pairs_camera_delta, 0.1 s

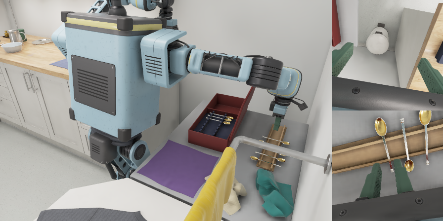R 506 71 1149, 3 86 50, -52 44 -73, 22. L 1 -361 1338, 3 86 50, -83 -26 49, 110. Base. Camera 750, -2 -86 -50

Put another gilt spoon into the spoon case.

R: position x=+1 y=+28 z=+17 rotation rx=+0.1 ry=+0.1 rz=-0.1 | L: position x=+0 y=+0 z=+0
